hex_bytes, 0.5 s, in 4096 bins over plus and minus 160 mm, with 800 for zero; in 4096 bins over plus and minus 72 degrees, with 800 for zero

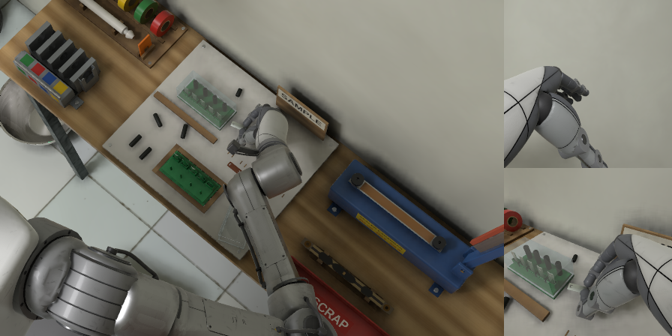R 1 1642 635, -48 85 23, 43 0 90, 0, tips 18 39 122, 19 60 124, 7 48 73, -11 44 65. L -308 966 660, 96 28 -7, -17 33 -93, 104, tips 9 10 133, 25 -112 135, 7 -113 135, -11 -113 131. Camera 1665, 1 95 32, 100 -1 0

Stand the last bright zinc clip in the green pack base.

8258017C3800800800FFF8008008008008008008008008008008008008008007FF800800800000800800800800800800800800800800800800
